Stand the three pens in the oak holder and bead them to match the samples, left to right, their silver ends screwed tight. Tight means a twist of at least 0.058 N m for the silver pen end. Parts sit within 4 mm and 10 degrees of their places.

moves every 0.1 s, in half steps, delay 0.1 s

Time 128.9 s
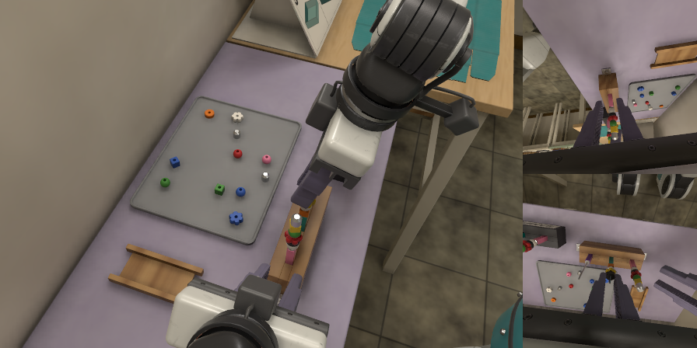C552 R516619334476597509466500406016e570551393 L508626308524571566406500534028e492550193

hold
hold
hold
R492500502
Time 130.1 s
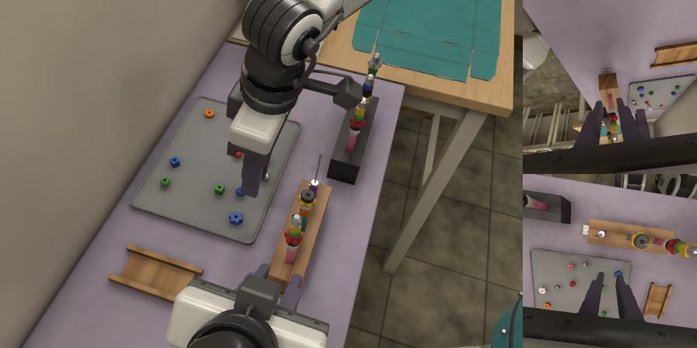C552 R499634349493600502466500406024e564558392 L508626308524571566406500534028e492550194

R481542535497500490500
R488524518
R496510507
hold
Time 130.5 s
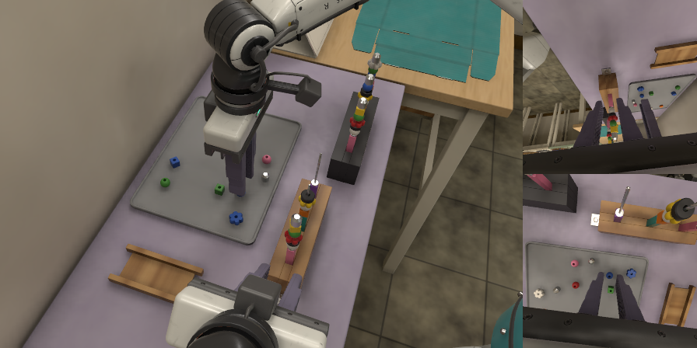C552 R496642355500600500466500406024e561563391 L508626308524571566406500534028e492550194

hold
R500498500
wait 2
R500498500
hold
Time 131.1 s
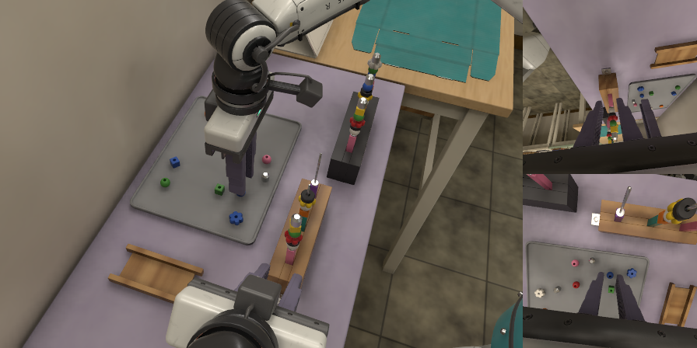C552 R496642355499600500466500406024e561563391 L508626308524571566406500534028e492550194

hold
hold
R500516500
R500532500
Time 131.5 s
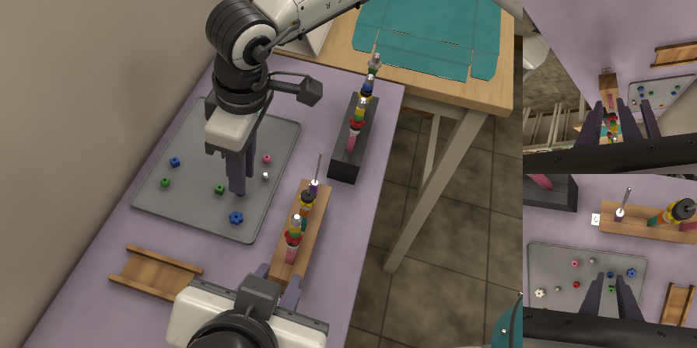C552 R496642355499600500466500406024e561563391 L508626308524571566406500534028e492550194

R499536498e493506496
R500530500
R498516501500500500500
R500508500
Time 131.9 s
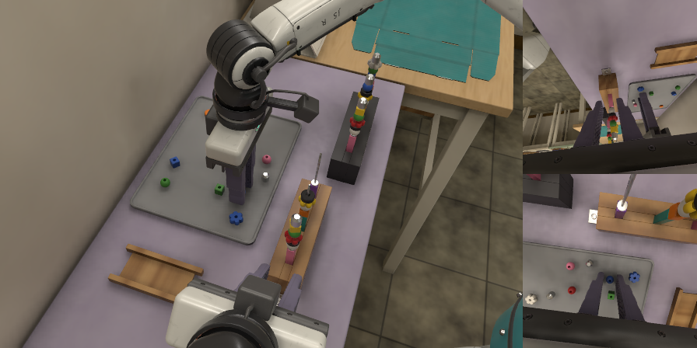C552 R495649355500600500466500406024e560564391 L508626308524571566406500534028e492551193

hold
R500500500500500500476
hold
hold
hold
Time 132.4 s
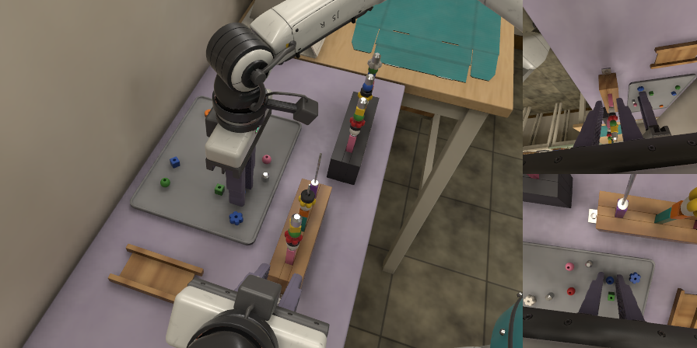C552 R495650355500600500466500406024e560565390 L508626308524571566406500534028e493551193

hold
hold
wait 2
R500482500
R502460499
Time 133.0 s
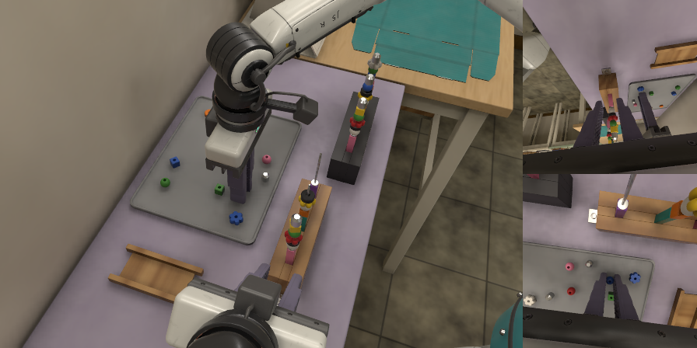C552 R496649355500600500466500406014e560565390 L508626308524571566406500534028e492551193

R508432491
R516410483
R532408468
R549416453
